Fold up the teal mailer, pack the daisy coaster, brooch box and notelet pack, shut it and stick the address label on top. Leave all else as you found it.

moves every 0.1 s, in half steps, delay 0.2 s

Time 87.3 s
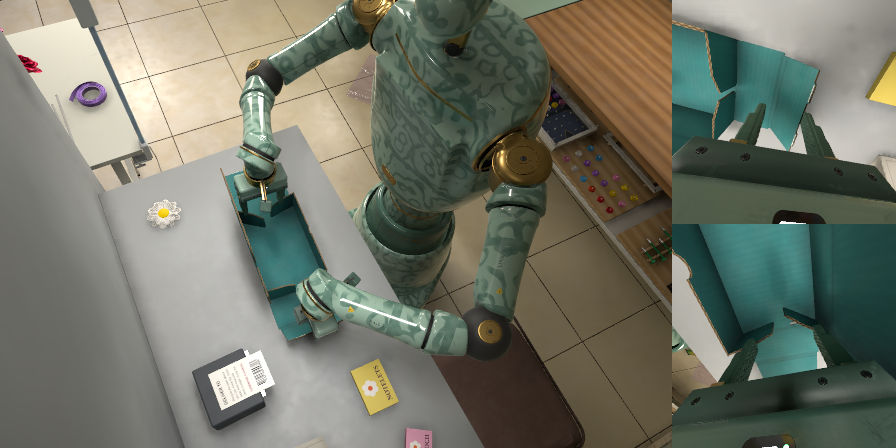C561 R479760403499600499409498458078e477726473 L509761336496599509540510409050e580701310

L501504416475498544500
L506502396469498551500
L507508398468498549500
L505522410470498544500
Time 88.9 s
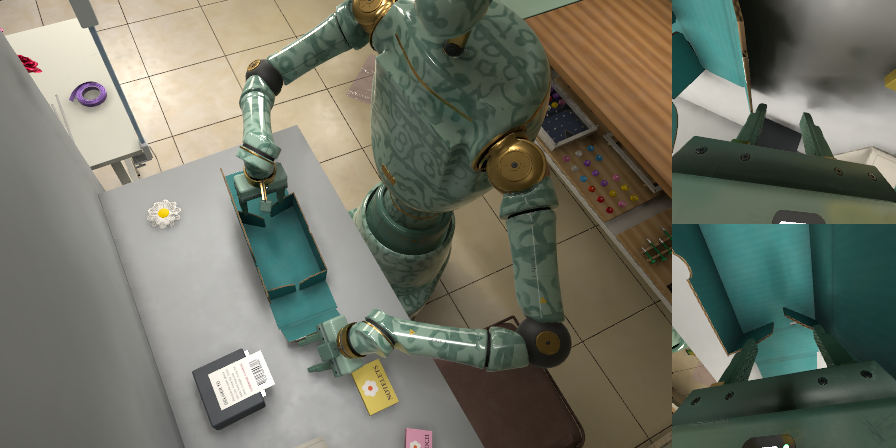C561 R479760403499600499409498458078e477726473 L505769318438578498538529412047e609708309

L482512531500500500500
L489494522508500503500
L492482518515500505500
L491476516518500508500
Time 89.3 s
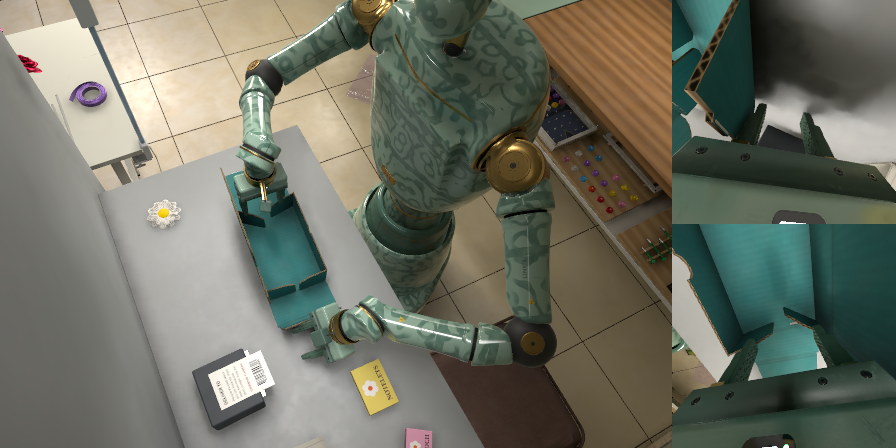C561 R479760403499600499409498458078e477726473 L502771324437578500538530412048e606711310

L490474523519500510500
L486472529518500508500
L482474537517500506500
L477478550516502507500
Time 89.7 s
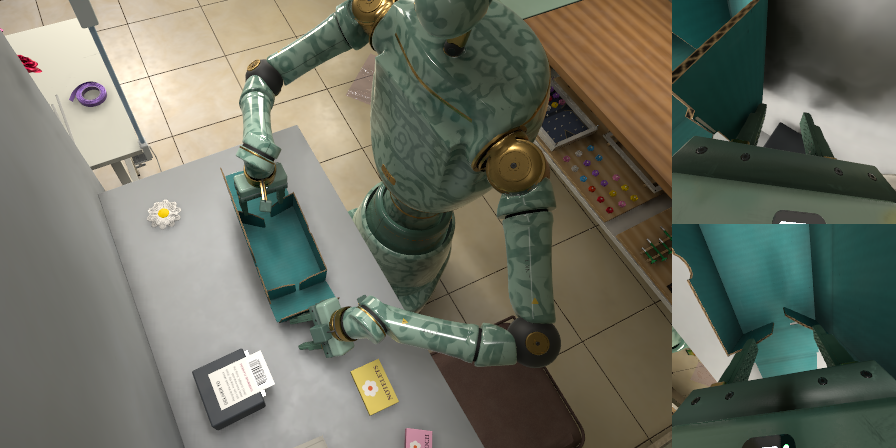C561 R479760403499600499409498458078e477726473 L500765329433573510536544418048e607710309

L470488561510502504500
L467498569
L469504564491500495500
L477508546478500489500
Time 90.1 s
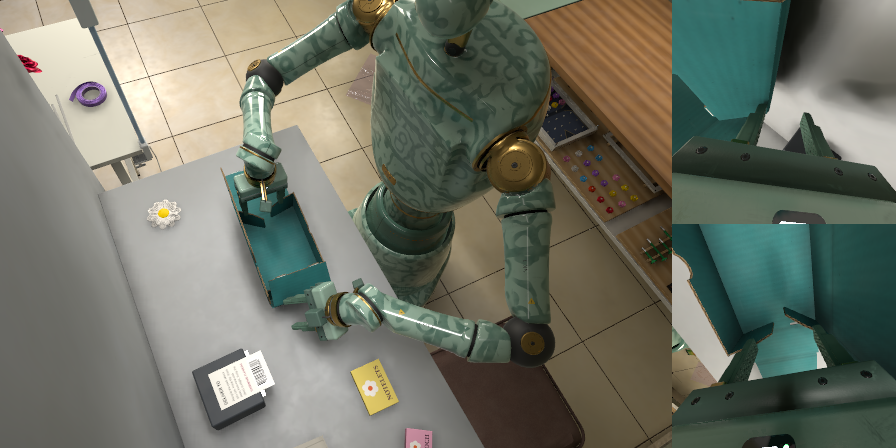C561 R479760403499600499409498458078e477726472 L495760341430569517533553422049e603712310

L483508533470500484500
L482506531465500482500
L479506539465500482500
L480506536463500482500
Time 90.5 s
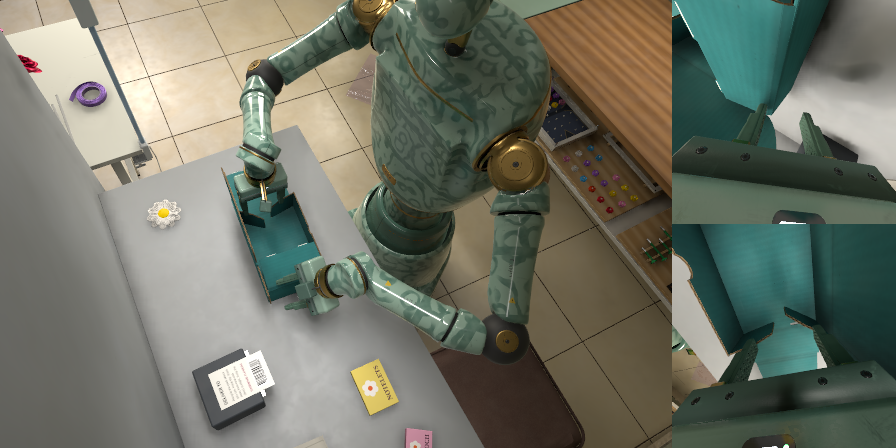C561 R479760402499600499409499458078e477726473 L492758349436576503537535414048e591715312

L485512523466500485500
L492524512474498489500
L496536501479498491500
L500544496482500492500
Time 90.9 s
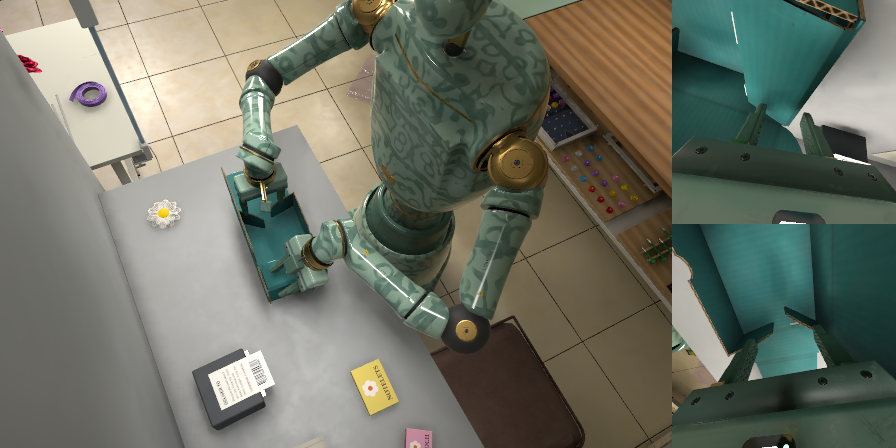C561 R479760402499600499409499458078e477726472 L489761355444581485539510409048e576717317

L503538492487500494500
L505524485492500497500
L506512487
hold
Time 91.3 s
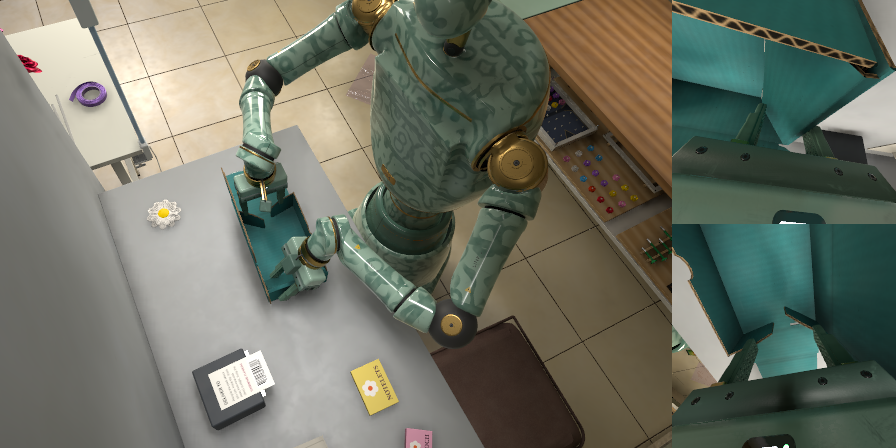C561 R479760402499600499409499458078e477726473 L490768354447582477540500408049e575720320

hold
hold
R503512503503498497471 L501502497500502500460
R503506503 L500502496500502500460
L501502497499502498460
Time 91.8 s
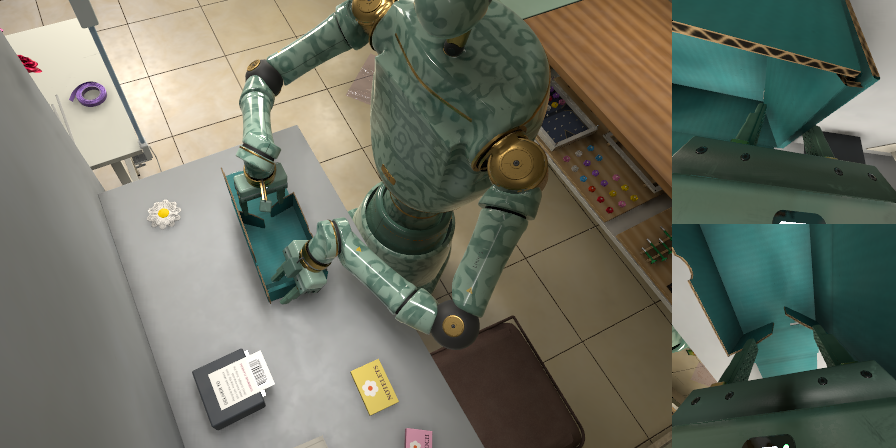C561 R479760402499600499409499458078e477726472 L490769353447582477539500408049e576720319

L502502499499500498490
R503504501 L500504500499500498494
R501500504499498498500 L498504501497500499495
R499478513500486500500e484480515 L498502501497500499495
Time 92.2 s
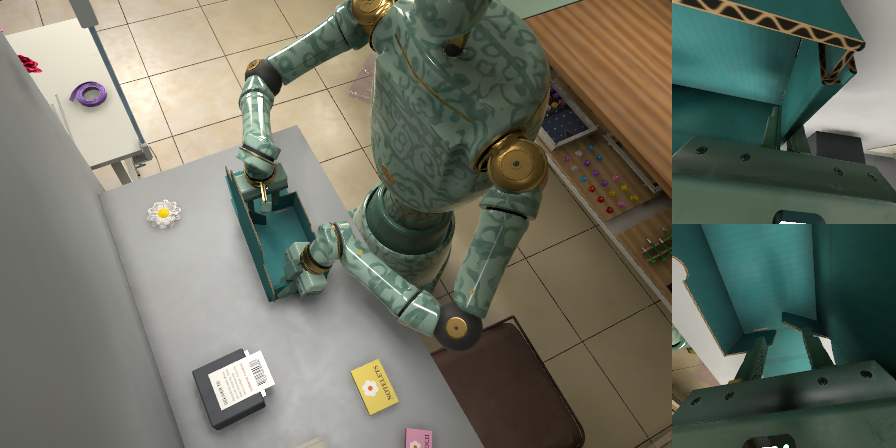C561 R480761403500600500410500457049e477726472 L490769352447582479538501408011e576719319

R494456528498470501500e473464530 L499504503
R488462550496444501500e478476554 L501514502
R483484567494418502500e493502574 L501522502
R479502573494408500500e509522582 L500524500
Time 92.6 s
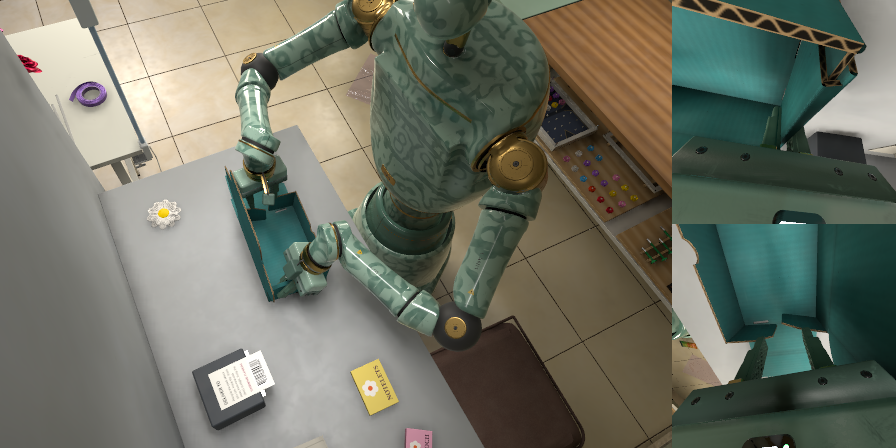C561 R479755407499600498418498443049e473721479 L490769352447582479538500407009e576719319

R477514572494406502500e516526584
R473524569493406503500
R474532564493406503500
R475540557495408504500
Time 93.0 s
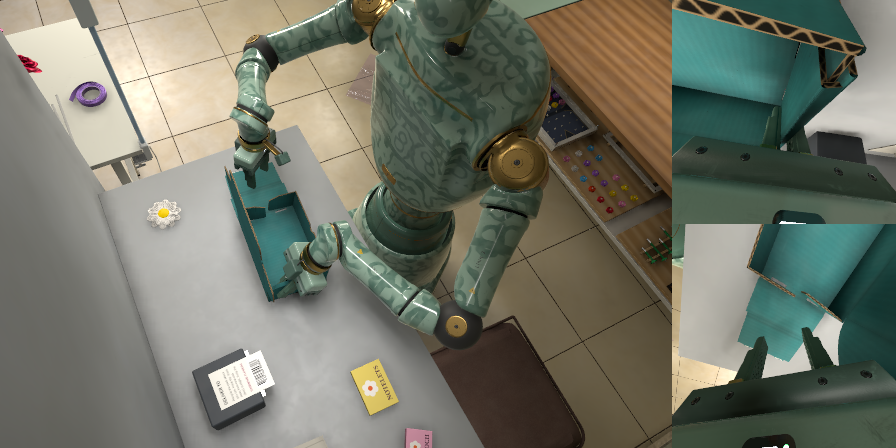C561 R475755423500600492473493404049e477727497 L490769352446581478538500407009e576720319

R478546547495416504500e539536545
R483550533496448501500e537534528
R490552519500480500500
R496534506
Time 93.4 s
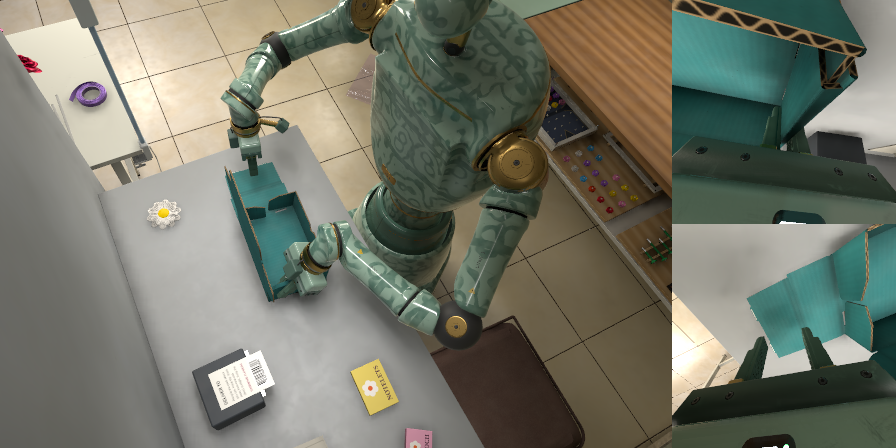C561 R470764435505599488535487407049e486736507 L490769352446581478538500407009e576720319

R498512501
hold
hold
hold
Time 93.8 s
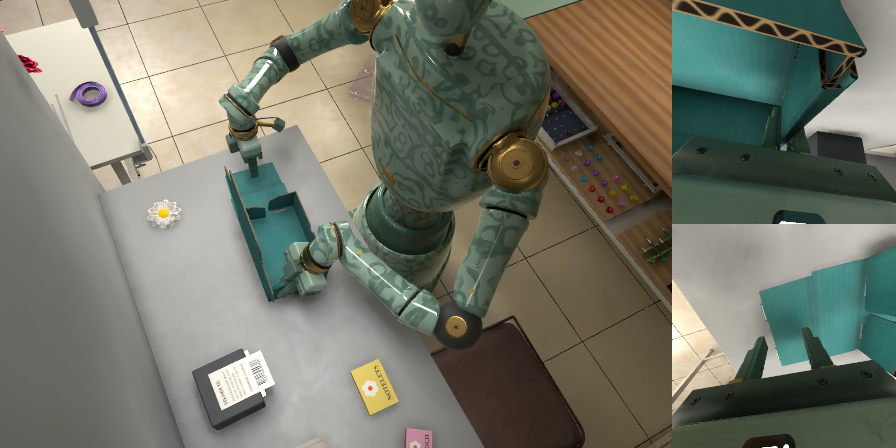C561 R469770436505599489539487409049e488738507 L490769352446581478538500407009e576720319

hold
R497500497
R496500495
hold
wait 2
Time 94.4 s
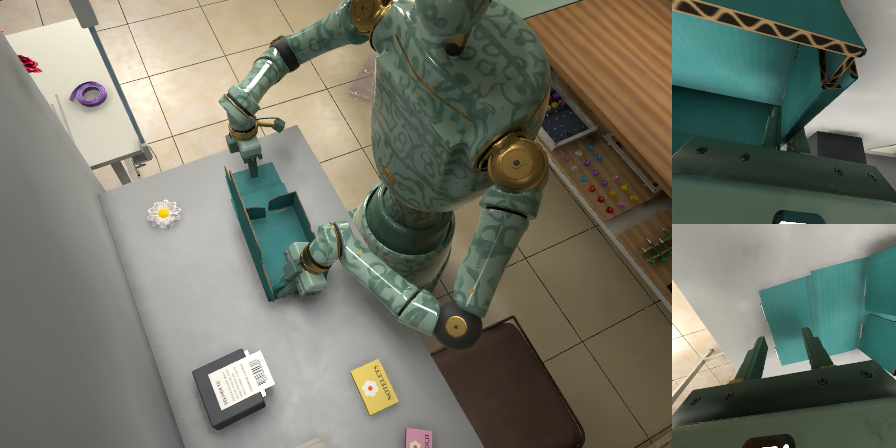C561 R469770436505599489538488409049e488738507 L490769352446581478538500407009e576720319

R497520499
R497538499
R499538498
R499530498
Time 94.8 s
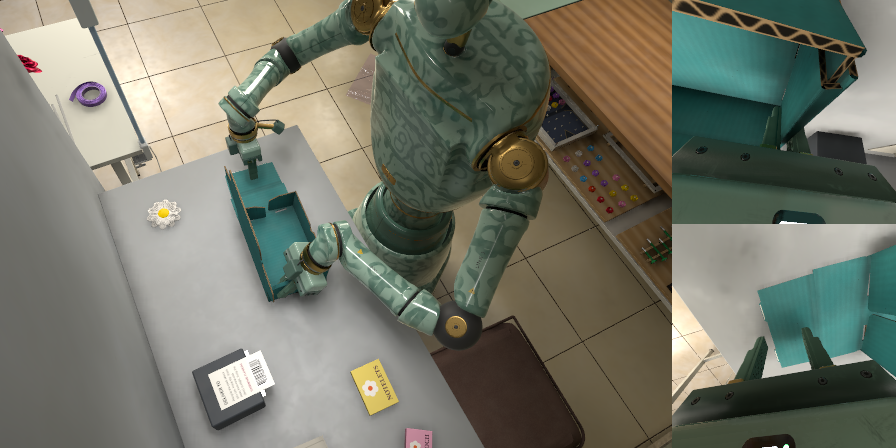C561 R469774436505599489538487409049e490741506 L490769352446581478538500407009e576720319

R500516496
R502516493 L501524502
R504514488
R505514485
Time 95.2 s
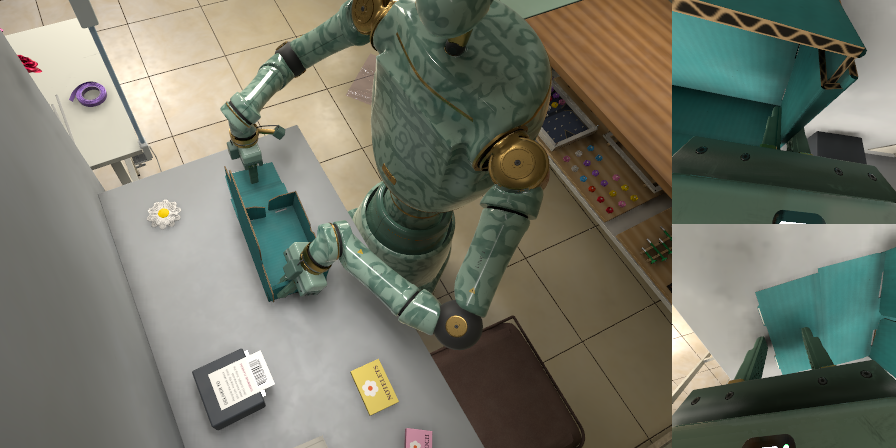C561 R469776436504599490538489408050e491742506 L490769352446581478538500407009e576720319

R507510480e515516488
R508508477
R507498480
R505488485
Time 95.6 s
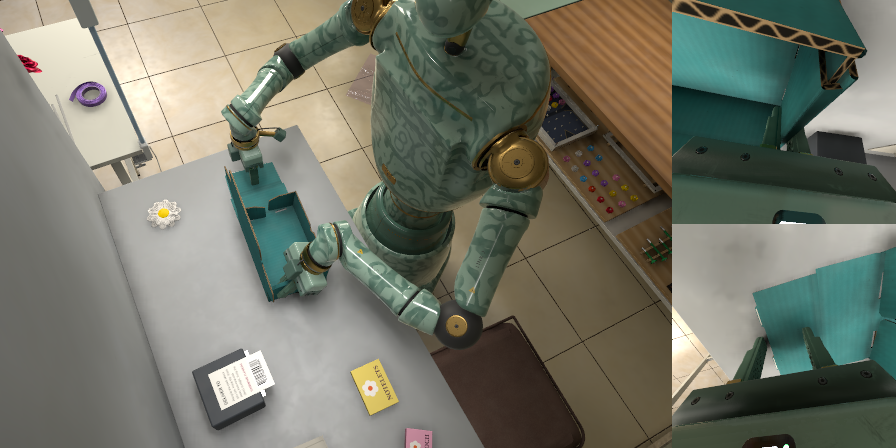C561 R469776434504600491538491408052e491742504 L490769352446581478538500407009e576720319

R505474485
R507464480
R510460472
R513460467495498498507
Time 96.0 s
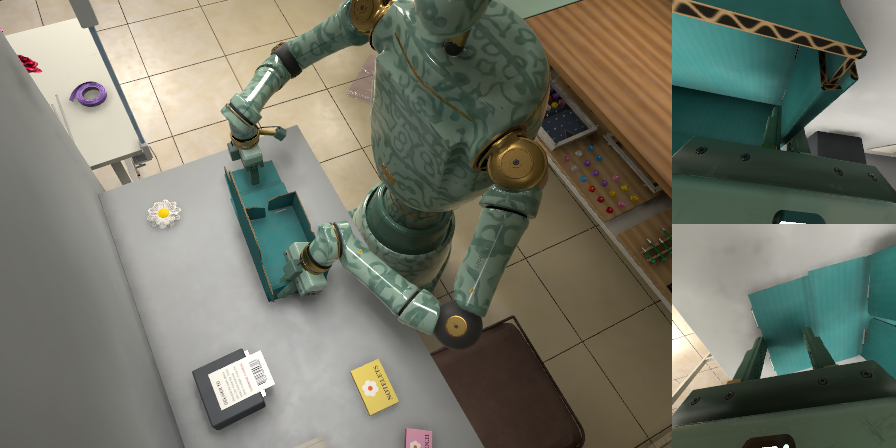C561 R470772433504599491538490408052e488739504 L490769352446581478538500408009e576720319

R515466462
R518472458
R517480457
R514488464494500500500
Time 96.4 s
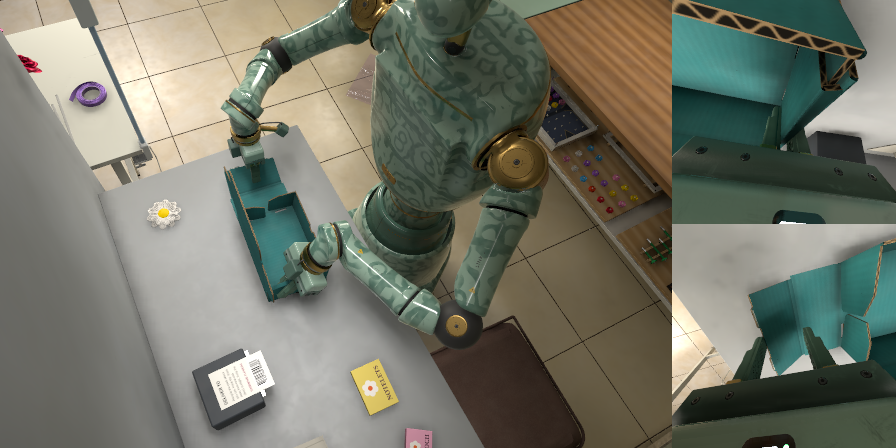C561 R472763428504600491538490408052e482733500 L490769352446581478538500408009e576720319

R486500501491500521500e524528512
R452508541486500542500
R432508568485502553500
R430504577487504559500
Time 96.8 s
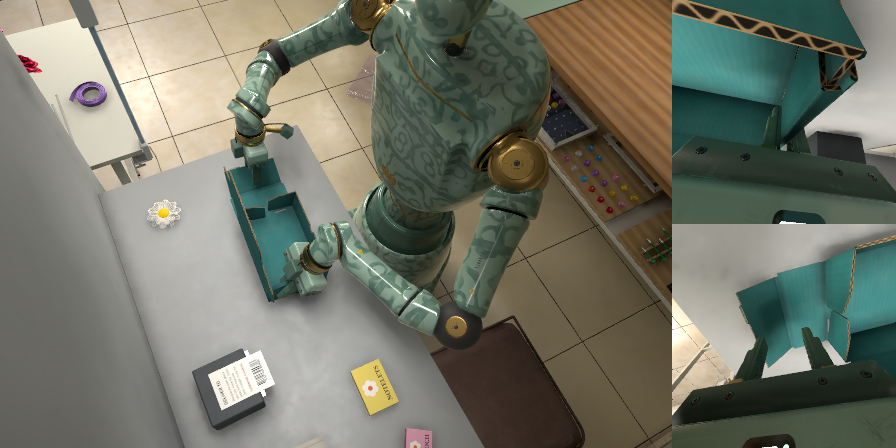C561 R468762429489598485540491409049e485737502 L490770352446581478538500408009e576720319

R434516573488506556500
R443530561491504549500
R462550534495500532500
R486562508e536508525
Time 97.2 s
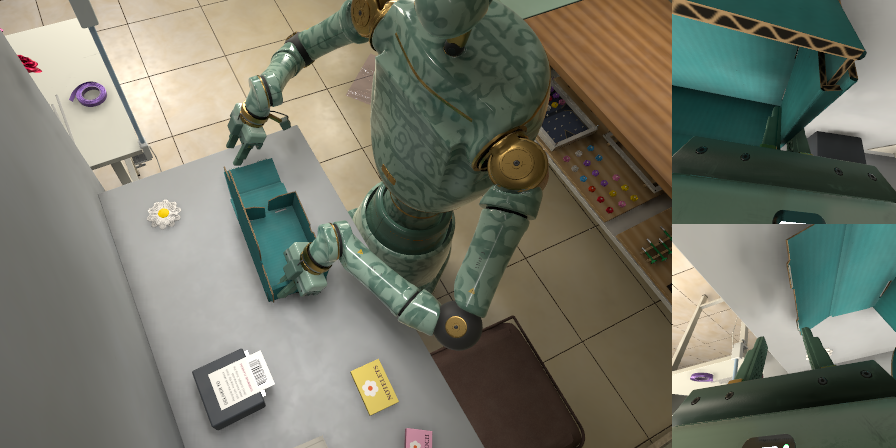C561 R455766444452585478538498408049e501743521 L490770352446581478538500408009e576720319

R502544488494500500500
R509514479488500496500
R508488477479500491500
R508476477471500488500
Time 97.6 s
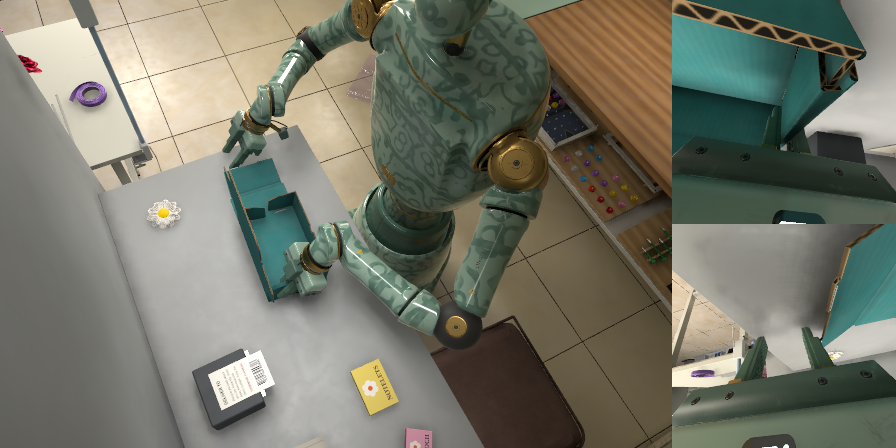C561 R454774443449582474539495408049e506744524 L490770352446581478538500408009e576720319

R508476476471500486500
R510486470474500489500
R514502464
R515514462e510528466
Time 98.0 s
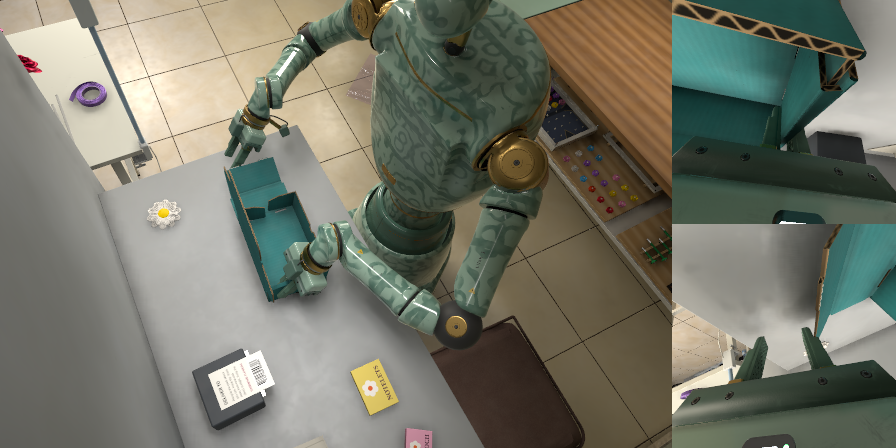C561 R456769438456579457537473411049e507743527 L490770352446581478538500408009e576720319

R515520462504498500500
R515526462
R508506471497500499500
R508486482488500496500
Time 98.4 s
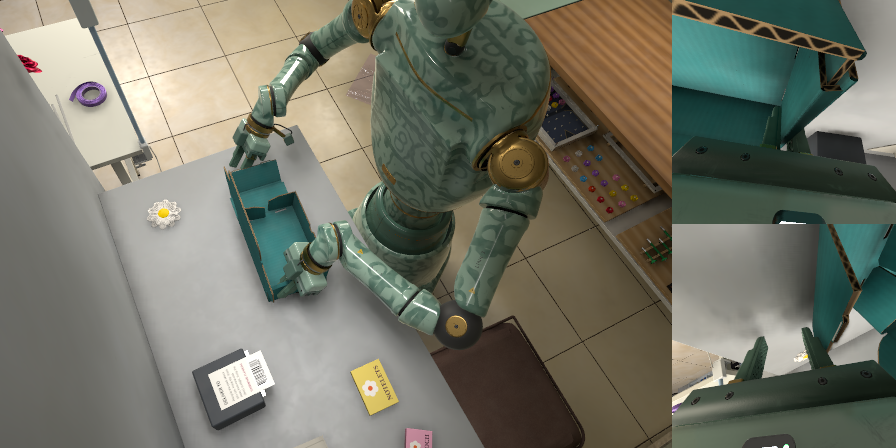C561 R459772431456579457538472412049e508748519 L490770352446581478538500408009e576720319

R508478482483500494500
R506476478482500492500
R510474470481500490500
R513474463482500492500
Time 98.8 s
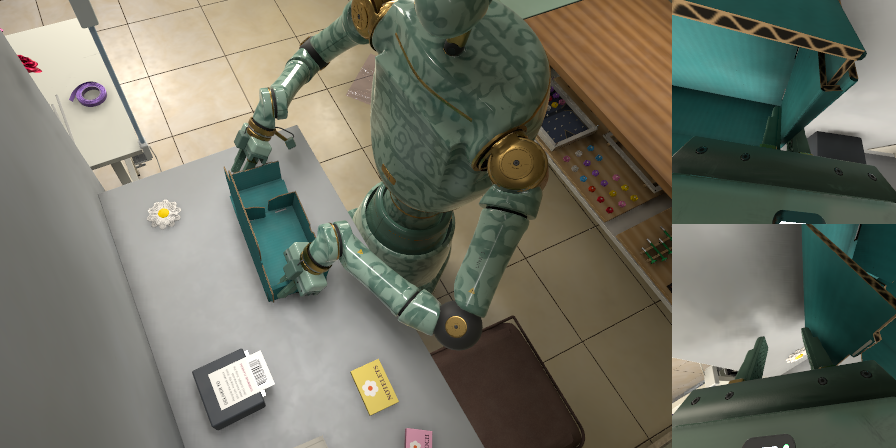C561 R461768427459575448536461415048e508748520 L490770352446581478538500408009e576720319

R518478452484500493500e506518467
R522484442487498494500e508524454
R527492433e504526440
R528502429e502524428
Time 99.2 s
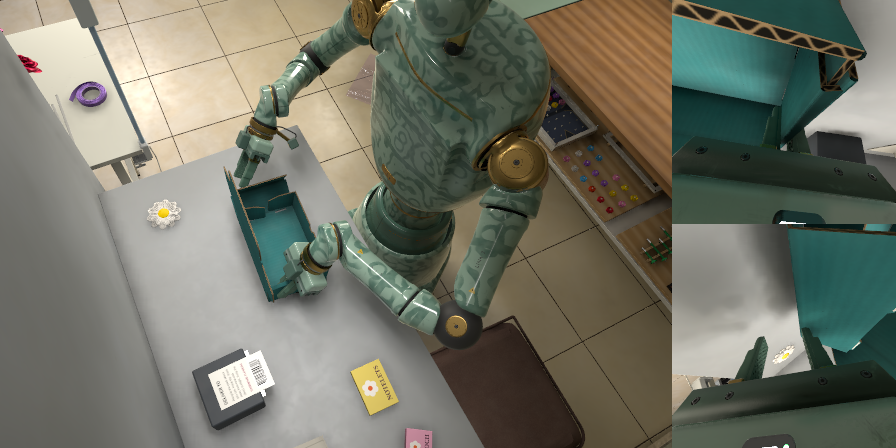C561 R465762418463570439534449421049e509751514 L490770352446581478538500408009e576720319

R524508441516500502500
R516510459531500507500
R513508467537498511500
R516506459537498513500
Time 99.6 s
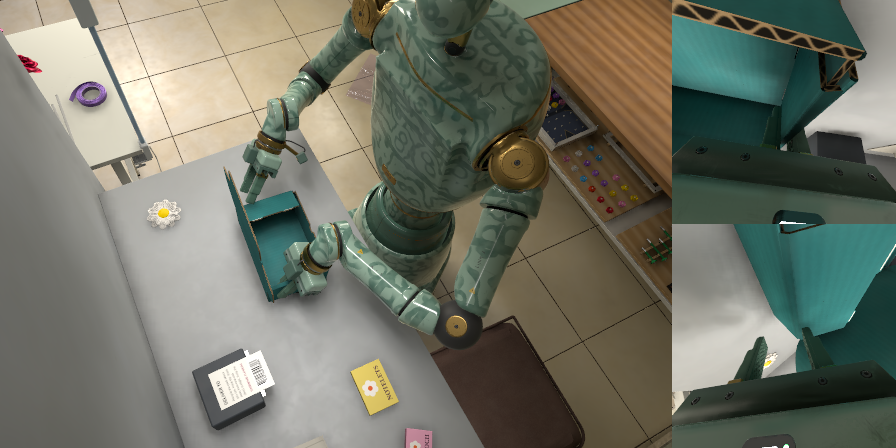C561 R469759407460573445534456417048e507754498 L490770352446581478538500408009e576720319

R514504460538500515500
R511504468536500514500
R505516481528500510500
R502530493523500508500
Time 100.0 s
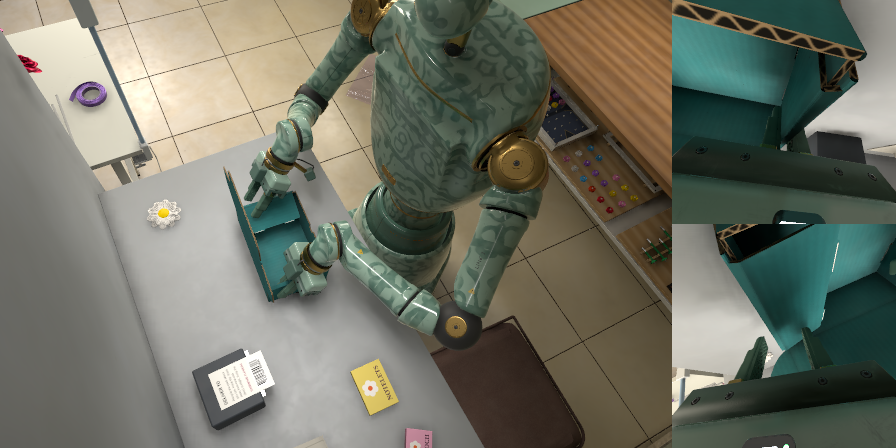C561 R473760399452580464538482409049e507754479 L490770352446581478538500408009e576720319

R498540501520498507500
R497542503516498507500
R493532509510500504500
R493520514
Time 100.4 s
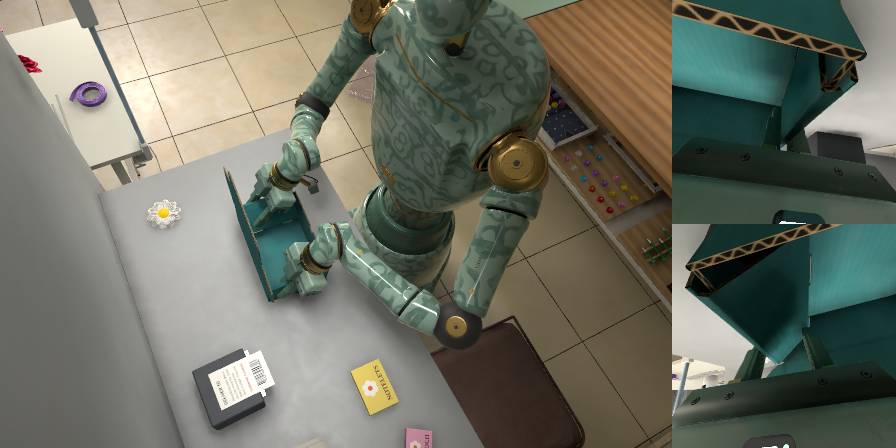C561 R473767398448582476539498408050e507754476 L490770352446581478538500408009e576720319

R493508509
R497502503
hold
R498502501
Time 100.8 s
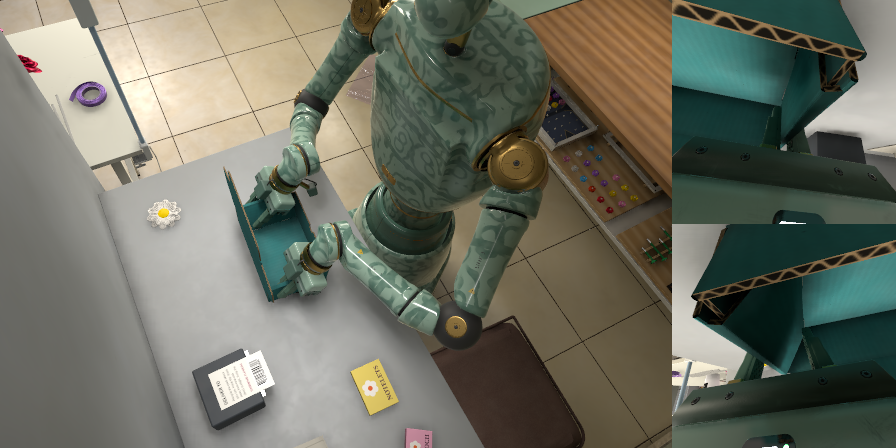C561 R472769400447582477539500408050e507754478 L490770352446581478538500408009e576720319

R496502501500500500460
R494502507500500500460
R490504513500500500465
hold
R498506501
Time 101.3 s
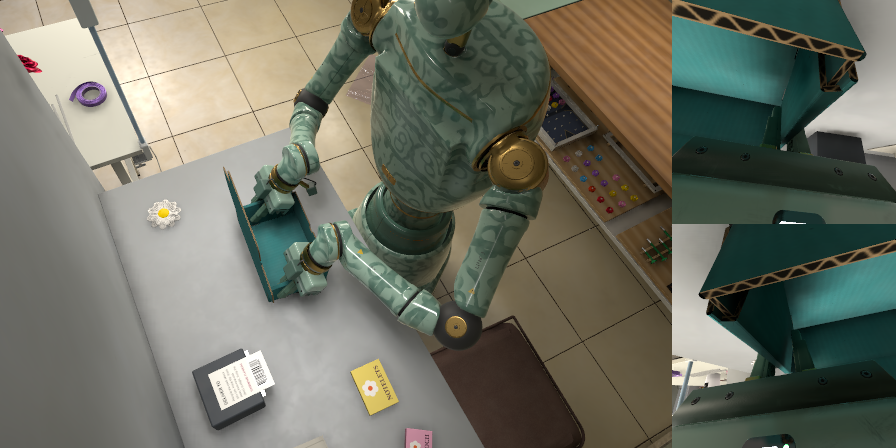C561 R471769402447582477539500408010e506754480 L490770352446581478538500408009e576720319

hold
hold
L501522502
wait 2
R497518499502500499506 L500522504501498497506
R498526501
R498530501 L500524504
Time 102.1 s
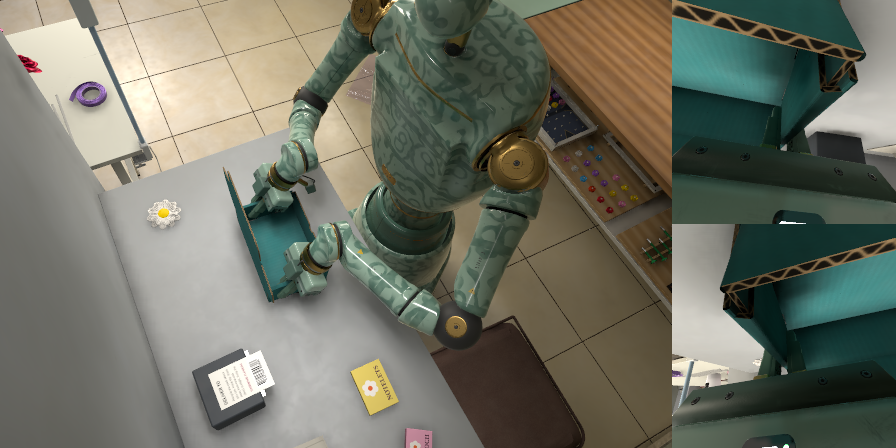C561 R471769402447582477539500408009e506754481 L490770352446581478538500408009e576720319

R498532501 L498528505
R497532499498500501506 L497530503
R496532500 L497532503496500501500
hold
